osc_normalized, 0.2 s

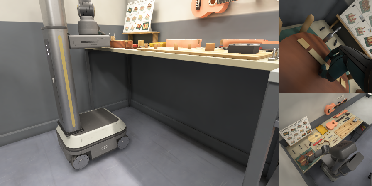R 328 339 834, 4 1 -100, 100 -1 4, 5, tips 15 28 90, 15 54 92, 5 37 53. Base. Camera -416 -1181 877, 58 75 -32, 79 -62 -1

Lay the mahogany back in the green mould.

[-0.003, 0.004, -0.016, 0.000, 0.000, 0.000, 1.00, 0.000, 0.000, 0.000, 0.000, 0.000, 0.000, 0.000, 0.000, 0.000, 0.000, 0.000, 0.000]
